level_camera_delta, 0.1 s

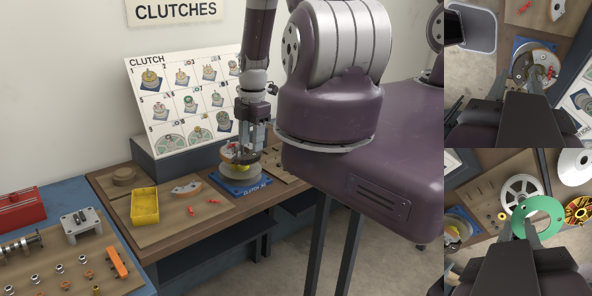R 279 380 988, 0 100 0, 93 0 38, 29. L 75 389 812, 0 100 -1, -57 1 82, 46. Base. Camera 532, 0 44 90, 100 1 0

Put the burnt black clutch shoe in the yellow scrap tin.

R500500500500500500471 L499513502500500500500 B500500500
